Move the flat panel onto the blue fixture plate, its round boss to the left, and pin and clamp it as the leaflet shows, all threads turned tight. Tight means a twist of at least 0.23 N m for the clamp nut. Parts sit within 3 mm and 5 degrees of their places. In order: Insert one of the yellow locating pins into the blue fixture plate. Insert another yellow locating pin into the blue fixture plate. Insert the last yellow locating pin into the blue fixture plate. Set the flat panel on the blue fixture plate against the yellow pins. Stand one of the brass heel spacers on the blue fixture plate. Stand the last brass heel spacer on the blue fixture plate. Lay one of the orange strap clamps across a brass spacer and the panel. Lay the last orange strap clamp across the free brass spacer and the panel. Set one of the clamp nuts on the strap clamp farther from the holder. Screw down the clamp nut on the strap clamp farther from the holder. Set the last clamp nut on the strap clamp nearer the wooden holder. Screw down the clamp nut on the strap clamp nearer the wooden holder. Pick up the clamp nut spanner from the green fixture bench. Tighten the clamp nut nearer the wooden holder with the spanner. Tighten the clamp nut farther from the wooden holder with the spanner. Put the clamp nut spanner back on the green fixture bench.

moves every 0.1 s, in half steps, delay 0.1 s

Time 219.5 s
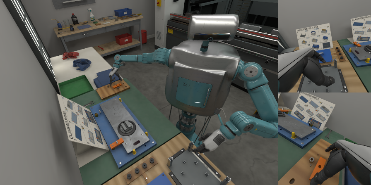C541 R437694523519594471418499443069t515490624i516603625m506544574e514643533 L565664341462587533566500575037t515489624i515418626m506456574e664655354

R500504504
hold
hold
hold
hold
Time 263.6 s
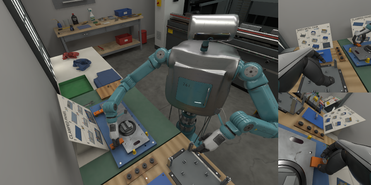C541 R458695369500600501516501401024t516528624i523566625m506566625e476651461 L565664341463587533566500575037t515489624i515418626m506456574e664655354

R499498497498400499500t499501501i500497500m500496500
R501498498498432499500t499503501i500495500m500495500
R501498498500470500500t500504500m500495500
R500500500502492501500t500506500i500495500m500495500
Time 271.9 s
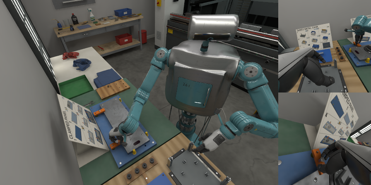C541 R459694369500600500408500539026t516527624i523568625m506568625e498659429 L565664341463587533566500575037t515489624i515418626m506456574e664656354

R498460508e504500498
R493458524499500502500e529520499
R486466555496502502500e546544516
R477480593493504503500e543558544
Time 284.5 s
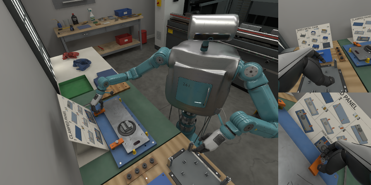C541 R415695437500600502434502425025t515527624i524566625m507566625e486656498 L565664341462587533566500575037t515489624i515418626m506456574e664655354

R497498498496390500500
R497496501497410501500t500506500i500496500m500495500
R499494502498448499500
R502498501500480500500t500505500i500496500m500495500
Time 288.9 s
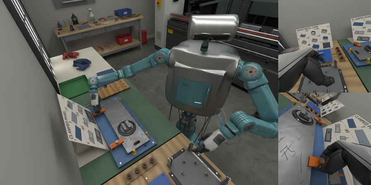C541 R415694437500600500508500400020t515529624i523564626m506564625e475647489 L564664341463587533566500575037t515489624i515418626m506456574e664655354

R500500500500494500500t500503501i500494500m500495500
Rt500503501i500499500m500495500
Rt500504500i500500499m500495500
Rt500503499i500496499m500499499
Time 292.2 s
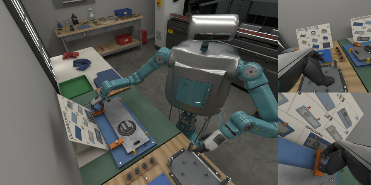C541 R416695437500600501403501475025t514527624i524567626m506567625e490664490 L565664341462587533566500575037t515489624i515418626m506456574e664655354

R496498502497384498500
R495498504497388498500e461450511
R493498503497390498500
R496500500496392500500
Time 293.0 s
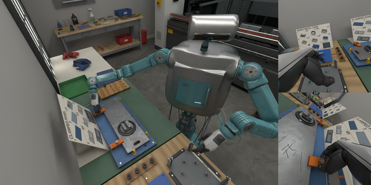C541 R415694437500600500512500401017t515530624i524562626m506562625e473645487 L564664341463587533566500575037t515489624i515418626m506456574e664655354

R499500502500498500500t500503500i500499500m500495500
Rt500503500m500495500
Rt500499500i500499500m500499500
Rt500504499i499495499m500498499
R500502500502522501500t500508498i499494498m500496498
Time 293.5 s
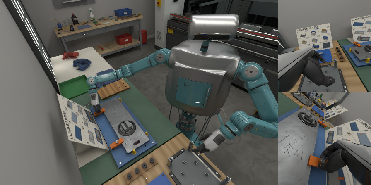C541 R415694437500600499513499401014t515532624i524561626m506559626e473644487 L565664341462587533566500575037t515489624i515418626m506456574e664655354

R500504500503562499500t500505499i499496499m500498499
R502502501501592498500t500506499m500498499e555548561
R501502503500606500500t501507498i499496498m500497498e562560544
R501502503500610500500t502509497i499495498m500496498
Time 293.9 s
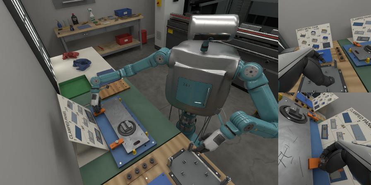C541 R415694437501600501467501406012t515533624i524560626m506560625e482653497 L565664341462587533566500575037t515489624i515418626m506456574e664655354

R499502502500614500500t502510497m500495498e547550503
R500502500499616502500i499494498m499494497
R500502500501620503500t501510497
R499502497502622501500
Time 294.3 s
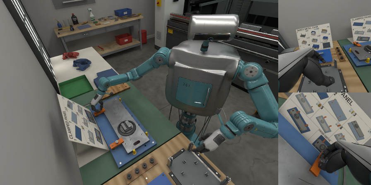C541 R415695437501600500413501451011t516533624i524560625m506559625e489660496 L565664341462587533566500575037t515489624i515418626m506456574e664655354

R499500497500624500500m500496499
R498500499500624500500
R498500499503624499500
R497500498503622499500
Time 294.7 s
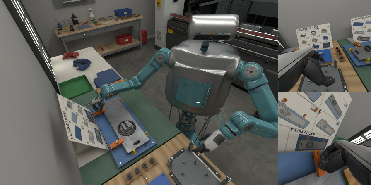C541 R415695437500600499407501536010t515533624i524559625m506558624e490667477 L565664341463587533566500575037t515489624i515418626m506456574e664655354

R498500496503622499500
R498500496501620498500t502510497i499497499m500498499
R499500497501586498500t501504499i500499500m500499500
R499500497503538499500t501499500i500501500m500499500
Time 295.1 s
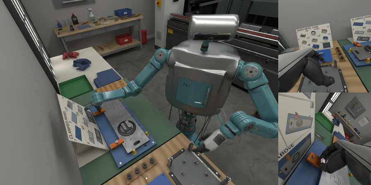C541 R415695437500600499469501595010t513533624i524558624m506558625e484659451 L565664341463587533566500575037t515489624i515418626m506456574e664655354

R500500500500476500500t501498500i500501500m500500499
R500500500498422499500t501497500i500502500m500501499e526556574
R499502502500388500500t500497500i500503500m500502499
R501502503500378500500t500496500i500504500m500503500
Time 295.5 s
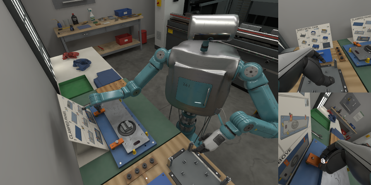C541 R415694436500600500461500592014t514531624i524560625m505560625e485660453 L565664341462587533566500575037t515489624i515418626m506456574e664656354

R502500501498378499500
R502498501498378499500i500502500m500503500
R499500502498376499500i500502500m500503500e509488622
R498500503497376501500m501503500
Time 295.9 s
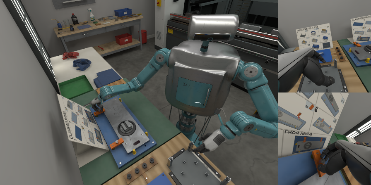C541 R416695436501600501404500529021t514527624i524564625m505563625e490667477 L565664341462587533566500575037t515489624i515418626m506456574e664656354

R498498503497378501500t501500501i500502501
R498498503497378498500
R496498502497380498500
R495496501496386500500e457448505
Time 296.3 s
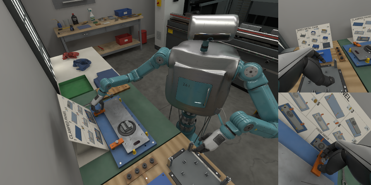C541 R416695437501600502418502443024t515527624i524566626m506566625e488659497 L565664341462587533566500575037t515489624i515418626m506456574e664656354

R495498501496390500500
R496498500497392501500
R496496500497404501500t500505500i499495500m500497501
R496496500497440501500t500506500i499494500m500496501
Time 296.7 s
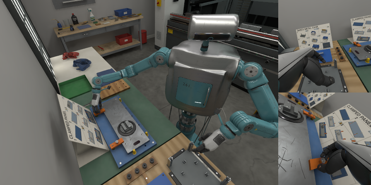C541 R415695437500600501485501401024t515527625i524566626m506566625e478649494 L565664341462587533566500575037t515489624i515418626m506456574e664655354

R499498502500474500500t500506499i500493499m500495500
Rt500506500i500493500m500494500
R499500502t500501500i500499500m500494500
Rt500499500m500497500
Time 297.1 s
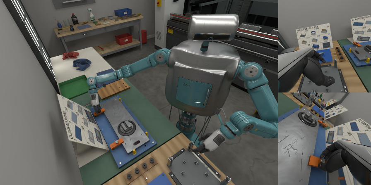C541 R415694437500600500513500401013t515533625i524561626m506561625e473645487 L565664341463587533566500575037t515489624i515418626m506456574e664655354

Rt501505498i499494498m500499499
Rt501510497i499491498m500498498
R500502500500530500500t501511497m500496498
R502502501500570500500i498491497m500495498
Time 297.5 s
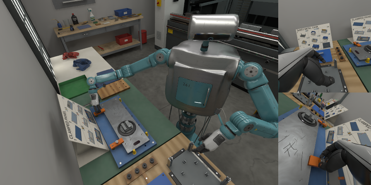C541 R415694437500600500511500401011t515534624i525561627m507559625e473645487 L565664341462587533566500575037t515489624i515418626m506456574e664655354

R502502501500596500500t501511497e556550562
R502502501500606500500t503512496i498491497e562562537
R502502501500612500500m499496498
R502502501500614500500t504512496e546554493
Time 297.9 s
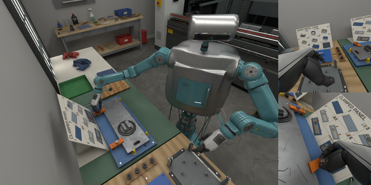C541 R415695437501600501445501416009t513535624i525560626m507558625e483653497 L565664341463587533566500575037t515489624i515418626m506456574e664655354

R501500498500616500500
R501500498500620500500
R499500497502624501500
R499500497502624501500
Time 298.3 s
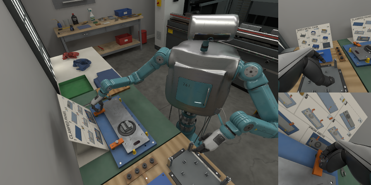C541 R416695437501600500401501485008t514535624i525559626m506557624e490664491 L565664341463587533566500575037t515489624i515418626m506456574e664655354

R499500497502624501500
R498500496502624501500t505513496i497492497m500498499
R498500496502626501500
R498500496503624499500
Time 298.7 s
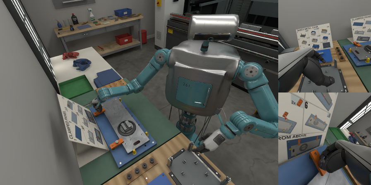C541 R416695437501600499426501567009t513534624i524558626m506556624e489667468 L565664341463587533566500575037t515489624i515418626m506456574e664655354

R498500496503616499500t505510497i499494498m500499500
R498498496504578500500t502503499i500498499
R499498497502528501500t500499500i501500500m500500499
R498500499499464502500t500498500i500501500m500501499
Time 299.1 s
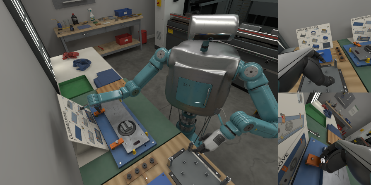C541 R416695437501600500484500599011t513533624i525560626m506557624e483655447 L564664341463587533566500575037t515489624i515418626m506456574e664655354

R497500501499414502500t500498500i500502500m500502500e528558577
R499500502500386500500t501498500i499502500m500502500
R500500500500378500500t501495500i499507500m500506500
R500500500500376500500t502495500i500506500m500507501
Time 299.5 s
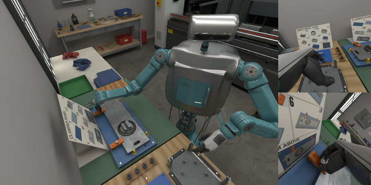C541 R415695437500600500430500572016t513530624i524562626m506560624e487664460 L565664341462587533566500575037t515489624i515418626m506456574e664655354

R501500503500378500500i500504499e514506625
R501498503498378499500t501500501m501502501
R499498502497376498500t501501500
R497498501496376500500
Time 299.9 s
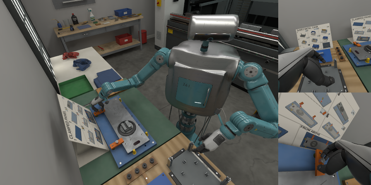C541 R416695437501600501400501491025t515526625i524567625m506566625e491667485 L565664341462587533566500575037t515489624i515418626m506456574e664656354

R496498502497378501500
R496498502497384501500i500499500
R496498502497388498500e455448501
R496498500497390498500
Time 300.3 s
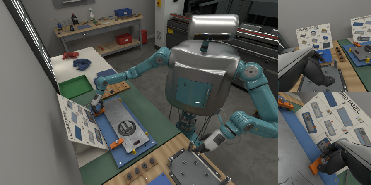C541 R416695437500600502443501418024t515527624i524566625m507566625e486656499 L565664341462587533566500575037t515489624i515418626m506456574e664656354

R497498498496392500500
R497498501497410501500t500504500i500497500m500495500
R497496501497448501500
R499498502500480500500t500504500i500496500m500495500
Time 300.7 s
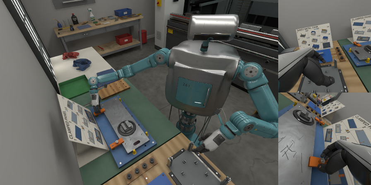C541 R415695437500600500508500400020t515529624i524565625m507564625e475647489 L564664341463587533566500575037t515489624i515418626m506456574e664655354

Rt500504500i500496500m500495500
Ri500496500m500495500
R500500500500500500500t500504500i500501500m500499499
Rt500502500i499500500m499498499
R500500500500504500500t500507498i499497499m499496498
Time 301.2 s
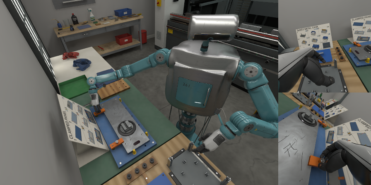C541 R415694437500600500513500401013t515533625i524561625m507559626e473645487 L565664341463587533566500575037t515489624i515418626m506456574e664655354

R500502500501538498500t501511496i499494498m499493497
R500502500503576499500t501512496i499493498
R503502499500600500500m500494498e561556555
R503502499499610502500e566566530
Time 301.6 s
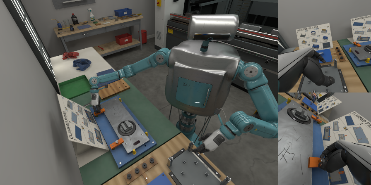C541 R415695437501600501486501401010t515535624i524561625m506558625e477648494 L564664341462587533566500575037t515489624i515418626m506456574e664655354

R502502501500616500500
R503502499500620500500e546556481
R501502498500622500500
R501502498500624500500
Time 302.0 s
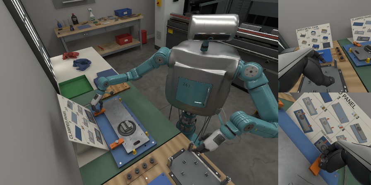C541 R415695437501600500418501442009t515535624i524560625m506557625e489660496 L565664341462587533566500575037t515489624i515418626m506456574e664655354

R499502497502624501500
R499502497503624499500
R499502497503624499500
R498502496503624499500
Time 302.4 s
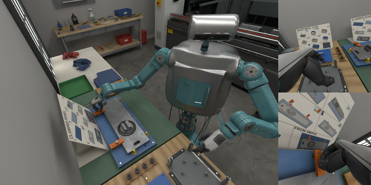C541 R416695437501600499407501538009t514534624i524560625m506556625e491668471 L565664341463587533566500575037t515489624i515418626m506456574e664655354

R498500496503624499500t502513496m500497499
R498500496503624499500
R499500495503602499500t502507498i500498499m500498499
R498500496503558499500t501501500i501500500m500499500
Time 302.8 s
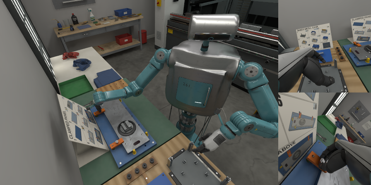C541 R416695437500600499461501592010t513533624i523559625m506556625e486661452 L565664341462587533566500575037t515489624i515418626m506456574e664655354

R498500499501502498500t501499500i500501500m500500499
R498500499500442500500t501498500i500502500m500501499e518542552
R498500499500398500500t501498500i499503500m500502499
R500500500500380500500t501498500i500503500m500502500
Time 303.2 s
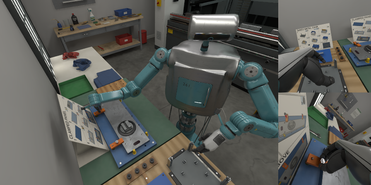C541 R415695437500600500469500595013t513531624i524560625m506558625e485659450 L565664341462587533566500575037t515489624i515418626m506456574e664655354

R502500501499376497500t501496500i500504500m500508500
R502500501499376497500m500508501
R500498500498376499500t501498500i500502501m500505501e512498621
R500498500497378501500i500501501
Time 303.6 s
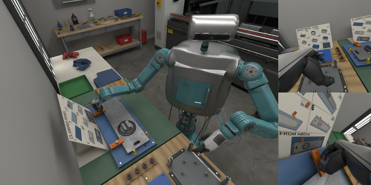C541 R415695437501600500407501537023t514527624i524565625m506565625e491668474 L565664341462587533566500575037t515489624i515418626m506456574e664655354

R499500502497378501500
R499500502498376499500i500501500
R497498501498378499500
R497498501498380499500e455444520
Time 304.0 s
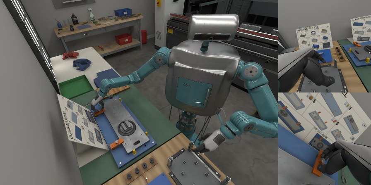C541 R416695437501600501419501441025t515527624i524566626m506566626e488658497 L565664341462587533566500575037t515489624i515418626m506456574e664655354

R495498501497384498500
R496498500496386500500
R496498500496394500500t500503500i500497500m500496500
R498496499497430501500t500505500i500495500m500494500
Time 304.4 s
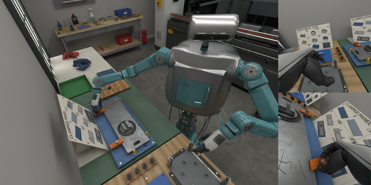C541 R415695437500600500489500401025t515527624i524566625m506566626e476648490 L565664341463587533566500575037t515489624i515418626m506456574e664655354

R500496500500468500500i500495500m500494500
Rt500504500i500494500m500494500
R499500502500498500500t500504500i500494500m500494500
Rt500504500i500494500m500499499
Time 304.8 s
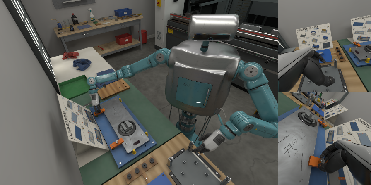C541 R415695437500600500512500401014t515531624i524561626m506560626e474645487 L565664341463587533566500575037t515489624i515418626m506456574e664655354

Rt500504499i499498499m500497498
Rt501509497i499496498m500495497
R499502502501522498500
R499502502501562498500t501509497i499493498m500494498
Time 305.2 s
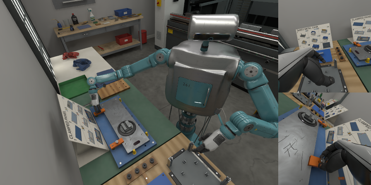C541 R415695437500600500511500401011t515533624i524560626m506558625e474645487 L565664341462587533566500575037t515489624i515418626m506456574e664655354

R502502501502592501500t501510497m500494498e555544568
R503502502502606501500t501511497i498492497m499494498
R502502501500610500500t502512496i498491497m499493497
R502502501500612500500e544548505
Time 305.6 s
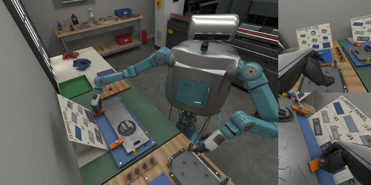C541 R415695437501600501448501415010t515534624i524559626m506557625e482652498 L565664341462587533566500575037t515489624i515418626m506456574e664655354

R502502501500614500500
R503502499500614500500m500494498
R501502498500614500500
R501500498502616501500
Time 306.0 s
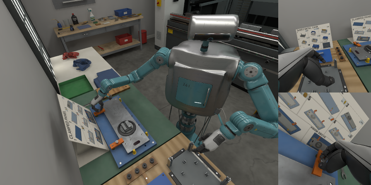C541 R415695437501600500402501479009t515534624i524559626m506557625e489662494 L565664341463587533566500575037t515489624i515418626m506456574e663656354

R501502498502616501500
R499502497503616499500
R499500497503616499500
R500500496503616499500t507514497i498494498
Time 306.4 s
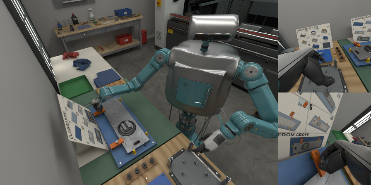C541 R415695437500600499418501558010t511532624i524557625m506557626e489667473 L565664341463587533566500575037t515489624i515418626m506456574e663656354

R500500496503606499500
R502500497503578499500
R502498497501548498500
R499500497500522500500
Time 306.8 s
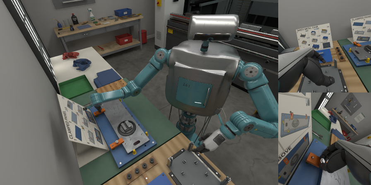C541 R416695437500600500471500596009t512534624i523558626m506556625e484660452 L565664341462587533566500575037t515489624i515418626m506456574e663656354

Rt508513496i499492497
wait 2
Rm500496498
Rt508510497i499497499
Rt506496502i500511503m499487487
Rt503477503i497529503m498483472
